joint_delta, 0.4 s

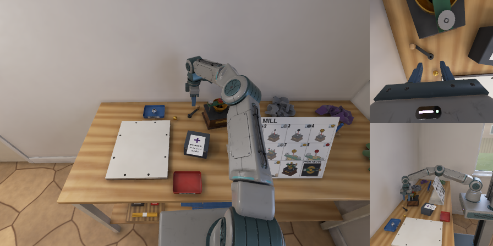R joints 12 71 46 51 -45 72 -65, 748 60 136, 0 0 -100, -100 3 0, 44. Torso joints 591. Base. Head -3 49. Camera 2 146 800, 66 -3 -75, -5 -100 0

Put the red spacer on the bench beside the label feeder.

R528421432524597516949500 B500500500
